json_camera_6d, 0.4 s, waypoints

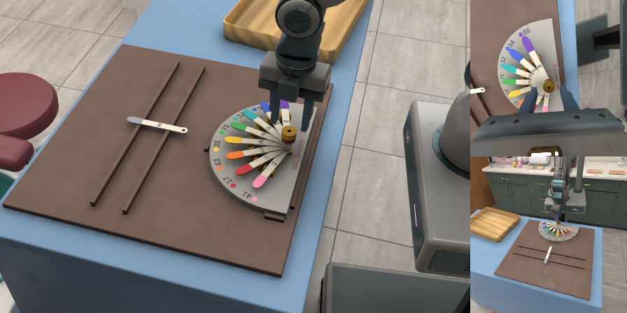R 98 -65 1004, -1 70 71, 94 26 -24, 45. Camera 1657, 2 -70 -71
{"arm": {"position": [0.098, -0.065, 1.004], "rotation": [0.354, -0.666, 0.657, 0.935, 0.259, -0.241], "gripper": 0.045}}

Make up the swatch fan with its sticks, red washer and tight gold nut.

{"arm": {"position": [0.098, -0.131, 0.937], "rotation": [0.353, -0.666, 0.657, 0.936, 0.259, -0.240], "gripper": 0.045}}
